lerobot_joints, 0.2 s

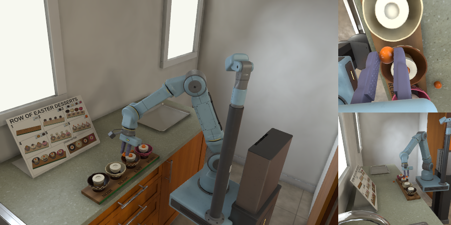R joints -36 18 0 112 12 50 88, 406 314 137, -3 33 -94, 99 11 0, 21. Torso joints 511. Base. Camera -422 1034 884, 56 -71 -43, -76 -64 7
{"j1.pos": -35.7, "j2.pos": 17.6, "j3.pos": -0.4, "j4.pos": 112.3, "j5.pos": 12.1, "j6.pos": 50.1, "j7.pos": 88.2, "grip.pos": 29, "t1.pos": 510.8, "forward.pos": 0.0, "left.pos": 0.0, "turn_left.pos": 0.0}

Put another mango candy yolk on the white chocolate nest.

{"j1.pos": -38.7, "j2.pos": 21.3, "j3.pos": -0.2, "j4.pos": 107.9, "j5.pos": 11.7, "j6.pos": 49.4, "j7.pos": 92.0, "grip.pos": 28, "t1.pos": 510.8, "forward.pos": 0.0, "left.pos": 0.1, "turn_left.pos": 0.0}
